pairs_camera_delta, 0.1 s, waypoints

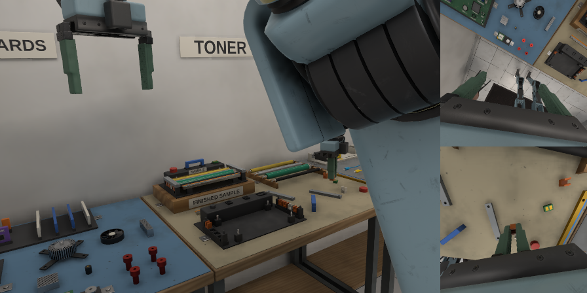R 375 94 1048, 5 98 21, 60 -20 78, 11. L -166 -98 491, 5 98 21, 69 -18 70, 110. Base. Camera 384, -5 -98 -21

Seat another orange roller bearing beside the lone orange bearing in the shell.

R: position x=-70 y=+5 z=-50 rotation rx=+0.2 ry=+4.1 rz=+0.7 grip=-11 | L: position x=+0 y=+1 z=+0 | base forward=+0 left=+0 turn_left=+0.0
